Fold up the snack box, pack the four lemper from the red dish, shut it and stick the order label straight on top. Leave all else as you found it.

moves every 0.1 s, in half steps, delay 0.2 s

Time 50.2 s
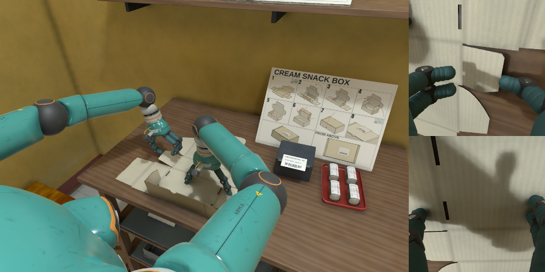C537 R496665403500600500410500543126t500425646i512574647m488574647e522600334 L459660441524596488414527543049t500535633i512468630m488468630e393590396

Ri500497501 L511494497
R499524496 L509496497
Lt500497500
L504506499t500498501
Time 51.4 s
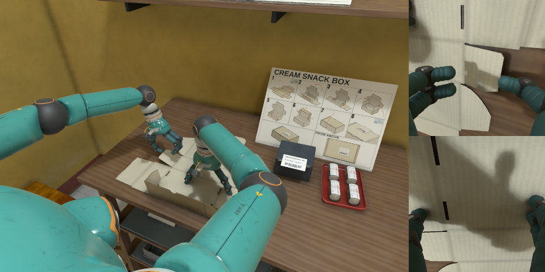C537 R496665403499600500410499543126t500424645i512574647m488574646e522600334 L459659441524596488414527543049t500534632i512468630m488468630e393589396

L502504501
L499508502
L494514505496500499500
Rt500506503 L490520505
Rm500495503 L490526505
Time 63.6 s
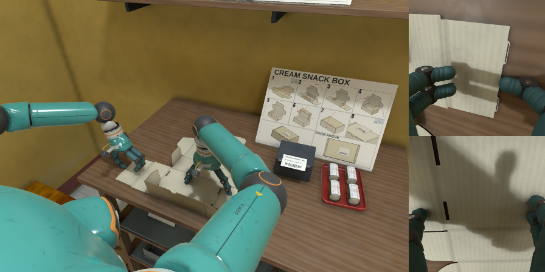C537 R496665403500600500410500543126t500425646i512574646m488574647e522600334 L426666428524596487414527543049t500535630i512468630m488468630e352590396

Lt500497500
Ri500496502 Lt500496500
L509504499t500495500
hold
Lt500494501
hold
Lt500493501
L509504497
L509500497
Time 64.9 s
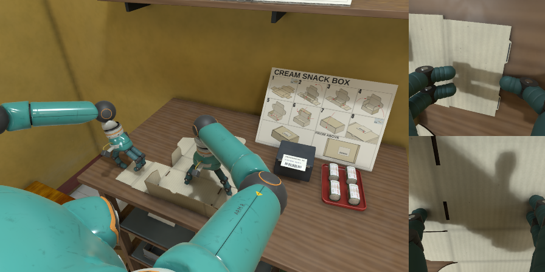C537 R496665403500600500410500543126t500425646i512574647m488574647e522600334 L427665428523596488414526543050t500536632i512468630m488468630e353590396

L514474496t500491498
L516474495
L516474495t500490498
L516478495
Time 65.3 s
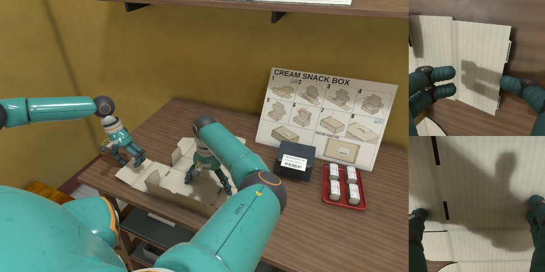C537 R496665403500600500410500543126t500425646i512574647m488574647e522600334 L427660428523596488414526543050t500536633i512468630m488468630e352587396

L514482494
L514488496
L511492497
Lt500495499
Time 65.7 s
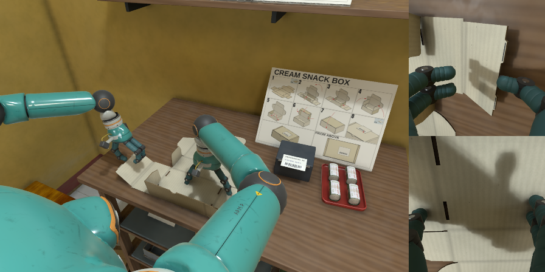C537 R496665403499600500410500543126t500425646i512574647m488574647e521600334 L429655427524596488414527543046t500532632i512468630m488468630e352585396

Lt500497499
Ri500496501
Lt500499500
L504508501
L501514503t500500501
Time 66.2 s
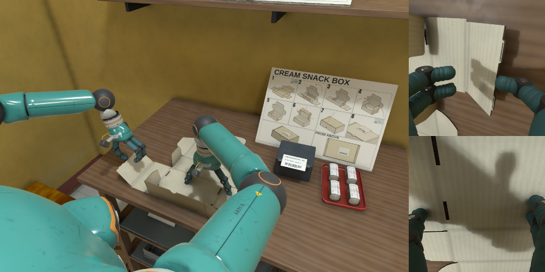C537 R496665403499600500410500543126t500425646i512574647m488574647e521600334 L429654427524596488414527543045t500530631i512468630m488468630e352585397

L501520503t500499500
L502520501t500499499
L504514499t500498499
hold
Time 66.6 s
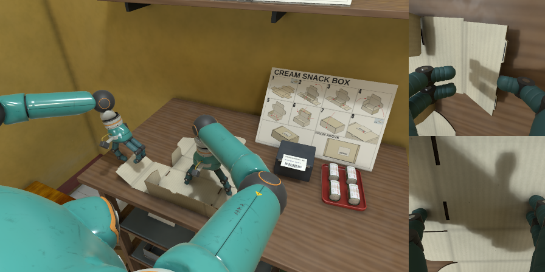C537 R496665403500600500410500543126t500425646i512574646m488574647e521600334 L428656427524596488414527543048t500533632i512468630m488468630e352586396

hold
hold
L499504502
L497508503501500498500
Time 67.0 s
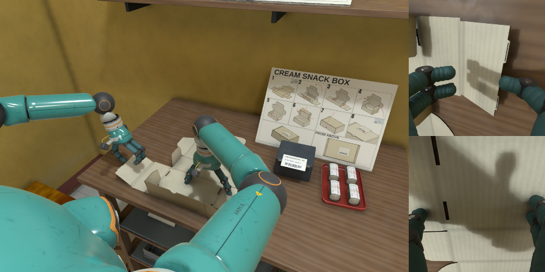C537 R496665403500600500410500543126t500425646i512574646m488574647e521600334 L428657428524596488414527543049t500535632i512468630m488468630e352586396

L492516506501500498500
L489524509499500497500
Ri500496502 L487532508499500497500
L492536506t500500499
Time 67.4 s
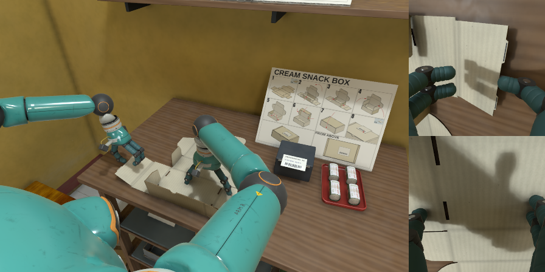C537 R496665403500600500410500543126t500425646i512574646m488574647e521600334 L427659428525596488414527543047t500533631i512468630m488468630e351587396

L497530503t500501498
L499520502
L499510502t500501499
hold
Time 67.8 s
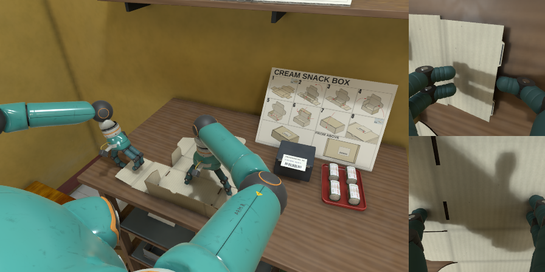C537 R496665403500600500410500543126t500425646i512574647m488574647e521600334 L425665429526596488414528543047t500532630i512468630m488468630e351590395

hold
L501502503
L506502500
Rm500494501 L511502497
L509502497
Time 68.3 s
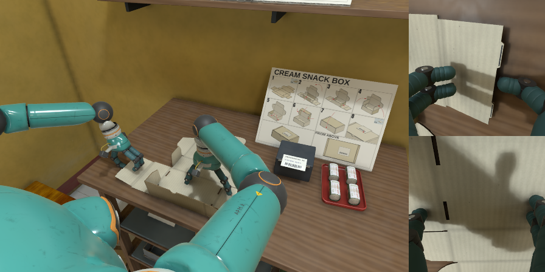C537 R496665403500600500410500543126t500425646i512574647m488574647e521600334 L425666429525596488414528543047t500533629i512468630m488468630e351591395

L507502498
L506502500
Rm500495502 L506500500
Rm500495503 L506496500
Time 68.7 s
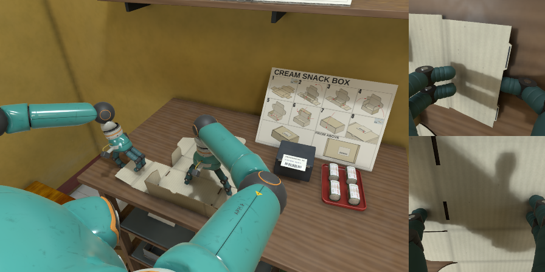C537 R496665403499600500410500543126t500425646i512574647m488573646e521600334 L427666428525596488414528543048t500533629i512468630m488468630e352591395

L509488499
L511482497
Rt500506502 L512480495
Rm500495502 L514482494
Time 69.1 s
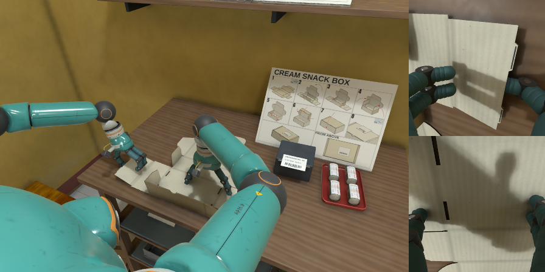C537 R496665403499600500410500543126t500425646i512574647m488574647e521600334 L429664427526596488414528543048t500533629i512468630m488468630e352591396

Ri500496501 L514482494
L516482495
Rt500506503 L516484495
L511490497
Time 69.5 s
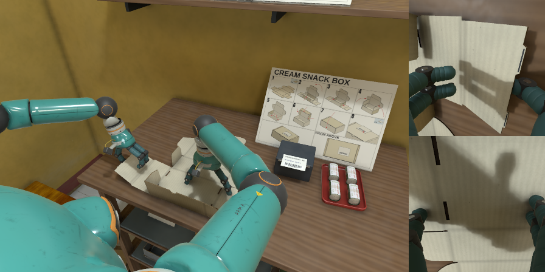C537 R496665403499600500410499543126t500425645i512574647m488574647e522600334 L431660426526596488414528543048t500533630i512468630m488468630e353589396

Rt500507503m500496502
hold
Rt500506502
hold
L499496502
